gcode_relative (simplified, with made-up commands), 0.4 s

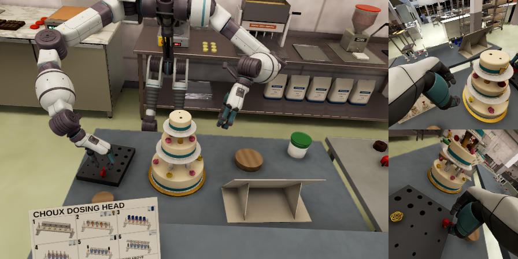R 797 -174 103, 0 1 -100, 8 100 1, 30, tips 21 33 153, 30 83 155, 6 83 154. L 668 323 309, 2 -35 -94, -100 -2 -1, 38, tips 21 -29 153, 30 -88 154, 6 -87 154. Base. Camera 1684 205 1021, -79 1 -61, -5 100 8

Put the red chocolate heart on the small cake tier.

T1 G91 G1 X0.2 Y-0.1 Z-33.4 A0.0 B0.0 C0.0 S30.2
T2 G91 G1 X0.0 Y0.0 Z0.0 A0.0 B0.0 C0.0 S38.0
